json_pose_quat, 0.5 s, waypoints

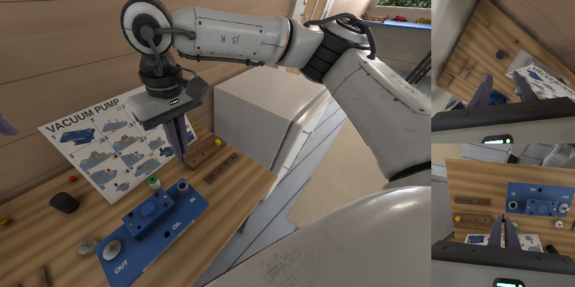R 422 -66 1012, 1 -1 -100, -29 96 -1, 9. L 540 282 1087, 0 0 -100, 91 -41 0, 54. Base. Camera 143 -34 1312, 63 -29 -72, -42 -91 0
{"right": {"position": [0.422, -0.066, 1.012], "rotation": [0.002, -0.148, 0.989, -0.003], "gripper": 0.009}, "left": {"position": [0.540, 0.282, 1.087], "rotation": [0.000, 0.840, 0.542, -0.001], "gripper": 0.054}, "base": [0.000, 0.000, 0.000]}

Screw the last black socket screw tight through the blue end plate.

{"right": {"position": [0.349, 0.029, 1.011], "rotation": [-0.004, -0.414, 0.910, 0.000], "gripper": 0.000}, "left": {"rotation": [0.001, 0.840, 0.542, -0.001]}}
